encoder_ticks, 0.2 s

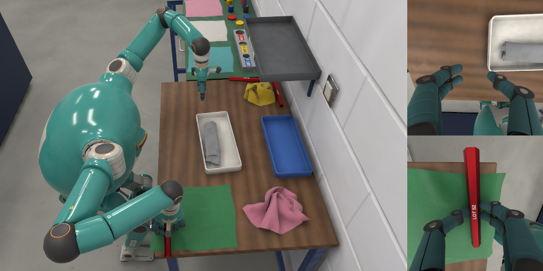R joints 117 128 -91 141 106 -86 -146, 268 -389 23, -14 0 -99, -99 -4 14, 16, tips 0 -18 144, 12 15 146, -12 15 146. L joints 137 83 -88 120 -66 89 -25, 425 206 122, 0 0 -100, -1 -100 0, 45, tips 0 31 146, 12 -30 147, -12 -30 147. Torso joints 368. Base. Camera 369 -898 1045, 4 68 -74, 100 -6 -1
3376,3502,1009,3654,3254,1070,392,16,0,-18,144,12,15,146,-12,15,146,3605,2989,1051,3419,1297,3065,1767,45,0,31,146,12,-30,147,-12,-30,147,368,0,0,2048

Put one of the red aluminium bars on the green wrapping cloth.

3382,3485,1022,3652,3263,1067,416,2,0,1,136,12,0,140,-12,0,140,3605,2989,1051,3418,1297,3064,1766,45,0,32,146,12,-31,147,-12,-31,147,368,0,0,2048
